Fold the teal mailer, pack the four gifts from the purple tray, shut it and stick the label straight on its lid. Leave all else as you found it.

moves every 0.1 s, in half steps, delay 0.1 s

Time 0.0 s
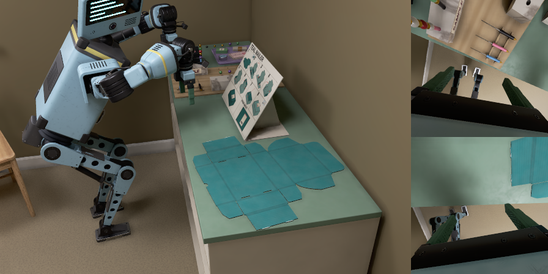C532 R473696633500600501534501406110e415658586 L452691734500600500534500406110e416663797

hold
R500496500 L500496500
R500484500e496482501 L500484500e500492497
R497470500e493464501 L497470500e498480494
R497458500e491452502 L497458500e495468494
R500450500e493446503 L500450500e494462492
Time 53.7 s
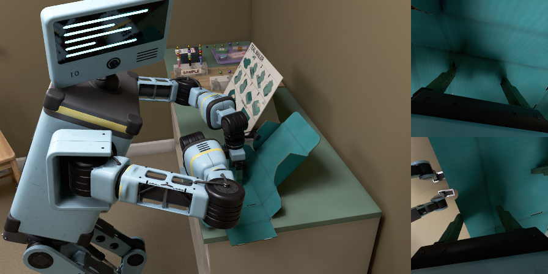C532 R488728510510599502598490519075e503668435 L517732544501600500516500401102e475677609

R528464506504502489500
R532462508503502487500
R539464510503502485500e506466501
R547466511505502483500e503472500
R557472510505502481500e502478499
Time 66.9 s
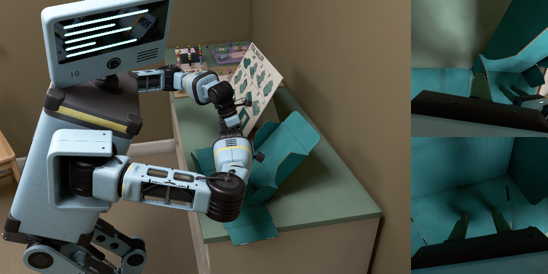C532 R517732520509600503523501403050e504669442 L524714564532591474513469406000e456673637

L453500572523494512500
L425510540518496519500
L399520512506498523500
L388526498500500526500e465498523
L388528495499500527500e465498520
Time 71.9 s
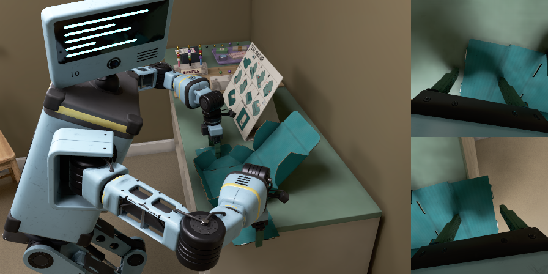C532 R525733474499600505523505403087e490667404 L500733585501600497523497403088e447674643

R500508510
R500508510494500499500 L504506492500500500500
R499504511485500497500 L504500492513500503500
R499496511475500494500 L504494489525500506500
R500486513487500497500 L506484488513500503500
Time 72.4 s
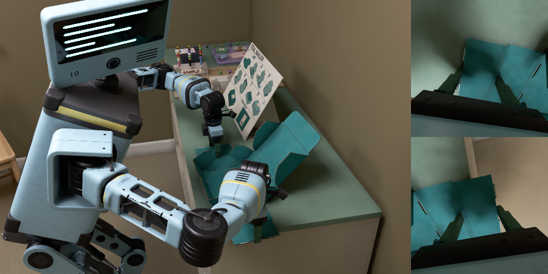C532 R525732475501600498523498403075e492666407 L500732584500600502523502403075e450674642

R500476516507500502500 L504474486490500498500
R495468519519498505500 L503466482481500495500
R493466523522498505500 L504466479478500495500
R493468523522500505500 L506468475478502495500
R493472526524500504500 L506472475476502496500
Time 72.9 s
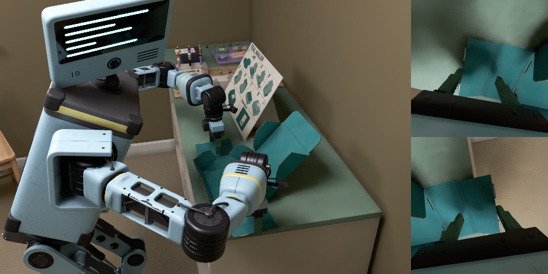C532 R525725477500600500523500403075e492664407 L501725583500600500523500403075e451672642

R494482521525500506500 L504482479475500494500
R496494514526500507486e484500477 L503492485474500493485
R501498507522500505500 L502498493477500493500
R499498508517500502468 L501498492481500495470
R498500510511500501500 L501502492
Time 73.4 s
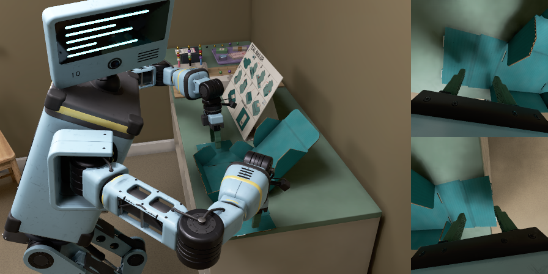C532 R524721480495598520522520405060e489664402 L502721579505598481522480405060e445672645

R498502504507500502470 L503502495494500499470
R502504496 L500504503
R502504490 L496504511
R501502492
hold
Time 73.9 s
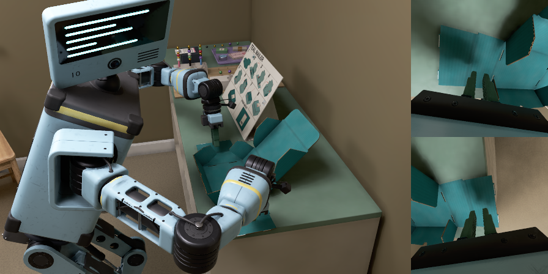C532 R524722481494597525522526406016e487665400 L502721579506597475522474406016e443673647

hold
R500500500500500500484 L500502500500500500484
hold
hold
hold
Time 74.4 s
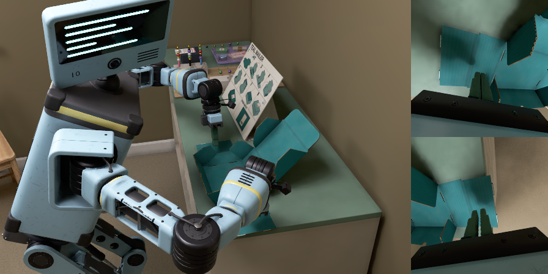C532 R524722480494597525522526406000e487665400 L501722579506597475522474406000e442673647

hold
hold
R500500500500500500540 L500500500500500500540
hold
hold
hold
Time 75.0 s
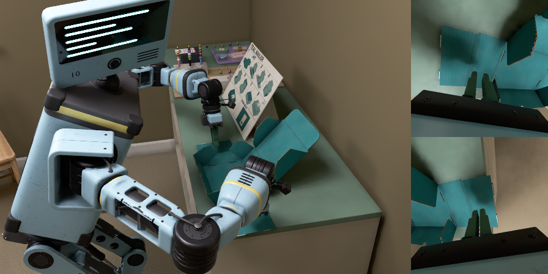C532 R524722480494597525522526406012e487665400 L501722579506597475522474406021e442673647

hold
hold
R500490500492502499530 L499488521508500501530
R502470499478502495500 L497468557522502505500e502468506
R501476504471502493535 L497476567529504507540e507464505
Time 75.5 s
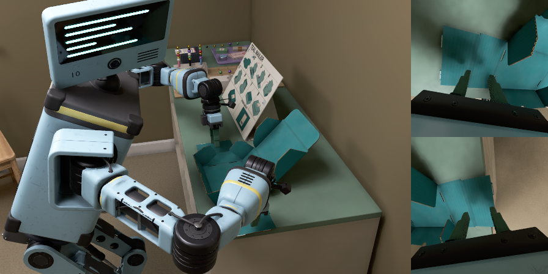C532 R524721480494597523522524405054e488665401 L501721581505597477522477405045e442672647

R499510506472502494500 L497512551528502506530e509488498
R499530506479502496500 L500532528519500505500
R500522503 L500522510510500502500
R498508501497500500500
L500500500
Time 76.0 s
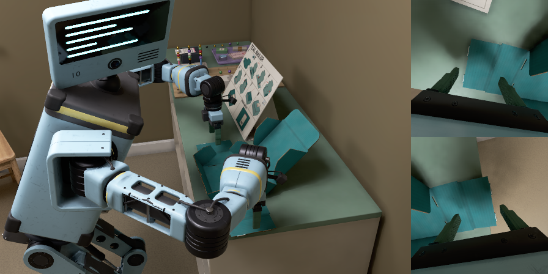C532 R524722481499600503521503402089e493663408 L501722592501600497521497402090e444669647

hold
hold
hold
R500532497 L500532500
R500562497 L500562503
R499558498 L498558501
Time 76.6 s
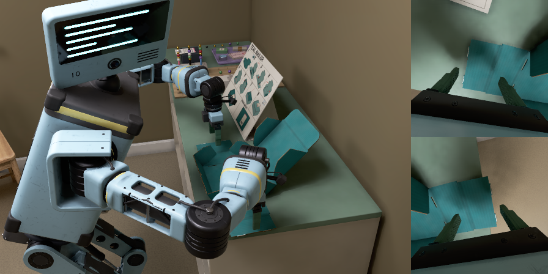C532 R524724481500600503521503402089e493664409 L501724592501600497521497402090e444670647

R500532500 L500532500500502500500
R500516500 L500514500
R500510500 L500508500
hold
hold
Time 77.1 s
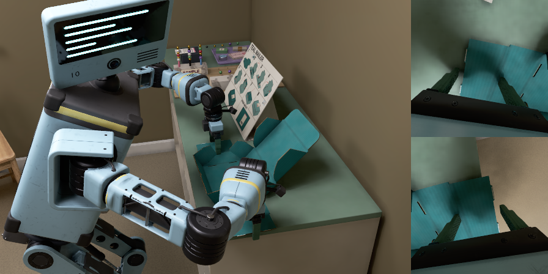C532 R524733481499600504521504402089e493668409 L501733592501600497520497402090e443673646

R499508508497500500484 L502506493500500500483
R497506515 L503506485
R499506511
R498508507496500501500 L501506492503500503500
R499502508485500497500e518490529 L501502492514500504500
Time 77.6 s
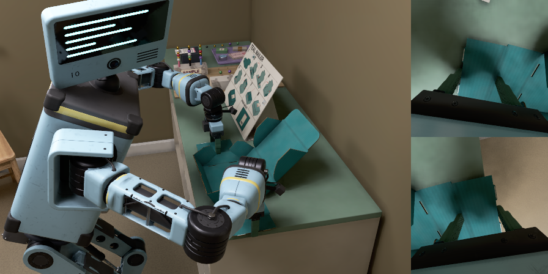C532 R524732482500600503521503402075e493668410 L501733591501600497521497402075e444674646

R499494508475500494500 L501494489525500506500
R499484511487500497500 L503484487513500503500
R497476513507500502500 L501476486492500499500
R495468517519500505500 L503466482481500495500
R495466517521500504500 L504466479478500495500
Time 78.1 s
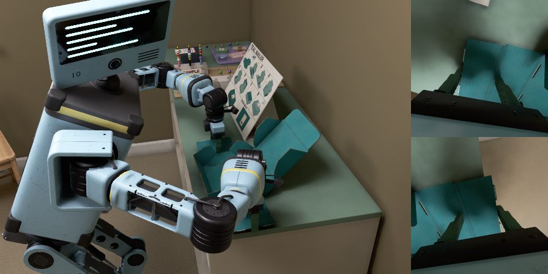C532 R524729483501600494521493402074e496665414 L501729591498600507521507403074e448673643

R495468519521500504500 L504468479478502495500
R496470521522500505500 L504472479478502495500e486488511
R497480515522498505500 L503480485476500496500
R499490508524500504487 L501490489475500494486
R496498508522500505500 L501498489478500495500
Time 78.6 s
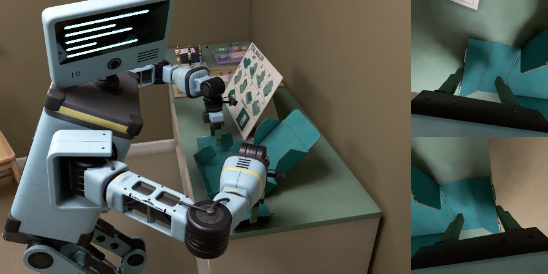C532 R523721486498599512521512403073e493664409 L502721587502599489521488403074e444670646

R496500511518500503476 L503500487482500497467
R499502511513500503500 L503502487487500497500
R498504507507500502469 L502502490492500499470
R500504497 L500502500
R501504492 L498504507
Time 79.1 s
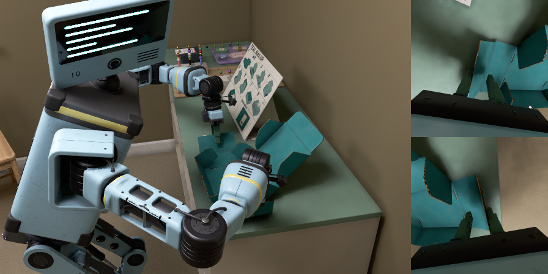C532 R522721488495597525520525405027e491666405 L502721585505597475520475405027e440671648

L498504507
R502500499
hold
R500500500500500500484 L499500498500500500484
hold
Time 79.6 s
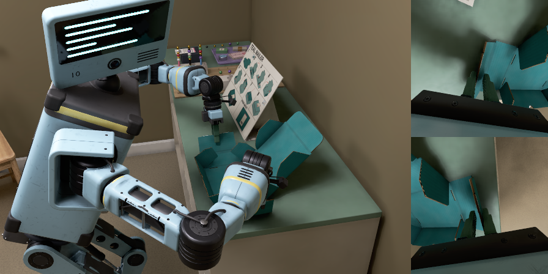C532 R523721487495597525520526405016e490667404 L502722586505597475520474406017e439671649

hold
R502502499500500500500
hold
L499502506503500500500
hold
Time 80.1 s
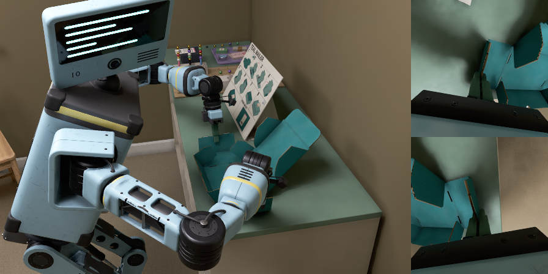C532 R523722487494596527521527406002e490667404 L502721585506596473520473406002e439671649

hold
R505480503485500497500 L503482497518498503500
R508460514472500494500e537462549 L506464488531496506500
R506452523469500494500 L509454480531498506500
R499454527473500496500 L507454474525500506500
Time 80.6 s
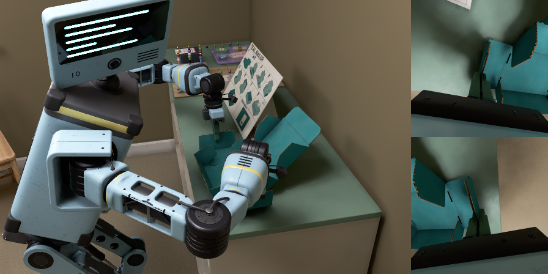C532 R524716489497599514522514404002e494663409 L503716584503599487522487403002e444670646

R491456533479500496500 L506456467519500505500
R489460537482502497500 L508460462518500503500
R490468542483502495500 L510468458515500503500e553472457
R490472544485500497500 L510472456515500503500e553464452
R489478547485500497500 L511478453515500503500e551462449
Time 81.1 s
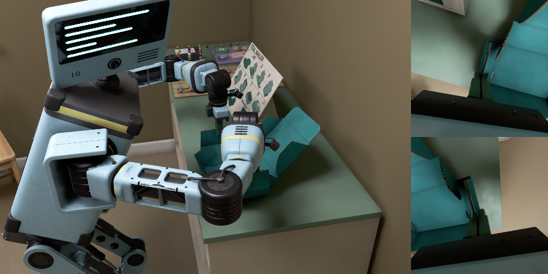C532 R522706498502600494522494403002e502655425 L505706575499600506522506403002e460663636

R490484544487500497500 L510484456513500503500e543460452
R494490528 L506492472e523472474
L502498490
R502502490510502502500 L498504510489500496500e482496522
R505506478519502505500 L495506522481500495500e462502546
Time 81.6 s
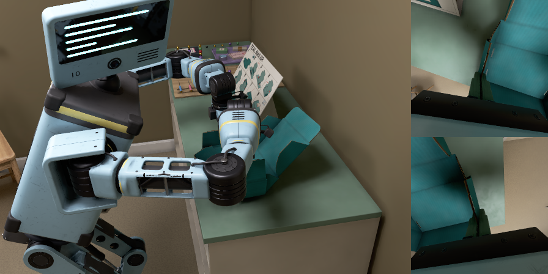C532 R520703505503599488523487403002e505652437 L507703568497599513522514403002e469655626

R507508471522502505500 L494508528477500493500
R507510471522502505500 L493508526478500495500
R507510474522502505500 L494510525478500495500
R507512477521502506500 L495510522478500495500
R505510478519502505500 L495512522481500495500
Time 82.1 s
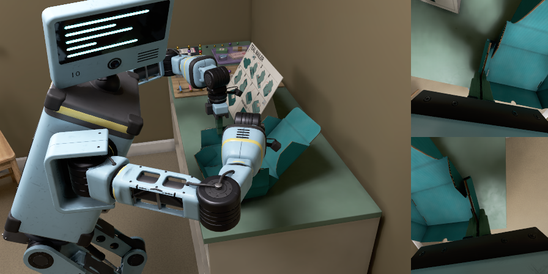C532 R522705498498600508523508403002e500656422 L505705575502600492522492403002e457658639

R506510475519502505500 L493512523481500495500
R506512472519502505500 L493512526481500495500
R506514469515502503514 L494512531485500497514
R508518465500502500500 L493518536500500500500
R510518461486500499521 L491518540514498501521
